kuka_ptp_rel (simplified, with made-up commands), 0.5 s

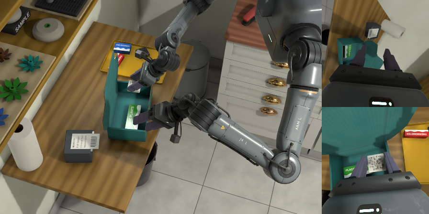R joints 38 21 -61 97 -35 -87 -71, 553 -79 127, 64 -21 -74, -30 -95 1, 51. L joints 22 47 -17 121 -62 -43 11, 551 230 273, 72 -25 -64, 67 0 75, 51. Torso joints 603. Base. Camera 652 1197 1620, -10 -60 -79, -99 15 1

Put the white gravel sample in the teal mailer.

R: PTP_REL {A1 11.18, A2 -14.85, A3 -9.39, A4 -24.74, A5 5.05, A6 9.72, A7 -0.39}
R: GRIP(48.0)
L: PTP_REL {A1 -0.05, A2 -0.02, A3 -0.03, A4 0.08, A5 0.00, A6 -0.06, A7 0.07}
